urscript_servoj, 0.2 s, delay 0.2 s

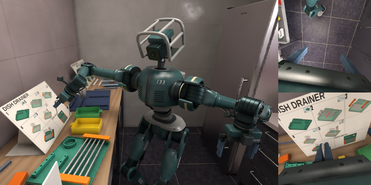R joints 107 67 -102 119 -126 100 100, 474 -401 211, 42 -56 -71, -79 -61 1, 5. L joints 113 120 -91 133 -85 112 -131, 197 460 172, 0 0 -100, -57 82 0, 110. Torso joints 364. Base. Camera 818 452 604, -74 -57 -35, -62 79 3
servoj([1.8674, 1.1694, -1.7786, 2.0837, -2.2021, 1.7528, 1.7374]) # right
rq_move(244) # right
servoj([1.9786, 2.0958, -1.5799, 2.3186, -1.4782, 1.9608, -2.2920]) # left
rq_move(0) # left
set_torso([0.364])
set_base([0.000, 0.000, 0.0000])

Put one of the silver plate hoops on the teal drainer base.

servoj([1.7831, 0.8260, -1.7883, 1.8461, -2.1726, 1.7691, 1.9073]) # right
rq_move(254) # right
servoj([1.9787, 2.0958, -1.5797, 2.3174, -1.4774, 1.9611, -2.2928]) # left
set_base([0.000, 0.000, -0.0001])
